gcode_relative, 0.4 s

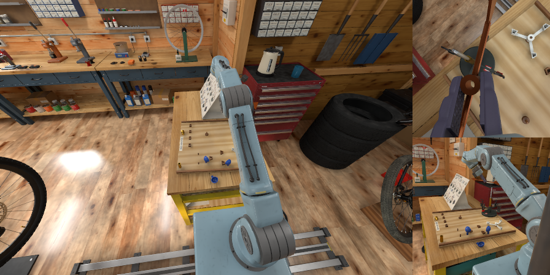R 667 -82 291, -35 -56 -75, -85 52 1, 19. Base. Camera 19 175 709, 67 -8 -74, -11 -99 0

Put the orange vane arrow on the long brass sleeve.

G91 G1 X9.6 Y-39.6 Z-23.6 A0.1 B0.0 C-10.1 S0.2
